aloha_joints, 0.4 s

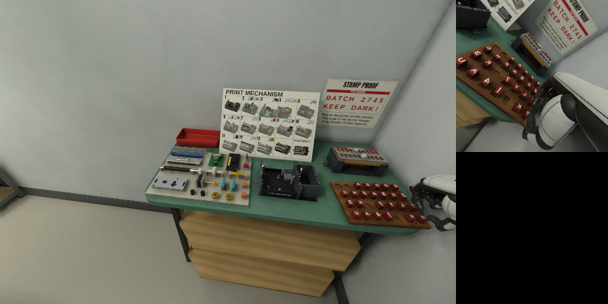R joints 45 2 108 22 56 -95, 514 -313 37, 5 -16 -99, 98 21 1, 7, tips 24 46 154, 25 87 157, 9 62 105, -14 57 94, -30 55 84. Torso joints 304. Base. Camera 24 179 535, 77 22 -60, 28 -96 0
[0.793, 0.031, 1.878, 0.390, 0.971, -1.664, 0.05, 0.024, 0.046, 0.154, 0.025, 0.087, 0.157, 0.009, 0.062, 0.105, -0.014, 0.057, 0.094, -0.030, 0.055, 0.084, 0.304, 0.000, 0.000, 0.000]

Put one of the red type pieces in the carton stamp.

[0.791, 0.036, 1.874, 0.378, 0.976, -1.656, 0.05, 0.024, 0.047, 0.154, 0.025, 0.087, 0.157, 0.009, 0.061, 0.105, -0.014, 0.058, 0.094, -0.030, 0.055, 0.084, 0.304, 0.000, 0.000, 0.000]
